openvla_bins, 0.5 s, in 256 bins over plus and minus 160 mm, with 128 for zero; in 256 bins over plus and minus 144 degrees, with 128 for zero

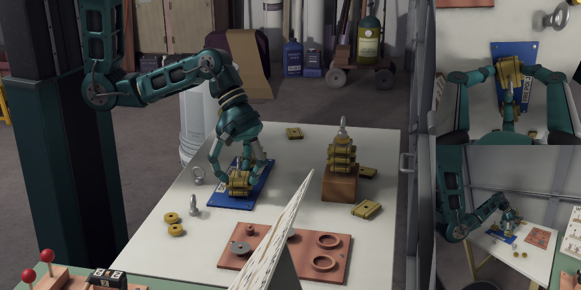R 50 61 1281, 5 91 41, -67 -27 69, 55, tips 0 -36 152, 31 18 152, -31 18 152. Base. Camera 647, -5 -91 -42

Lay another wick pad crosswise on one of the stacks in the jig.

119 88 135 128 125 127 97 128 128 128 128 128 128 128 128 128 128 128 128
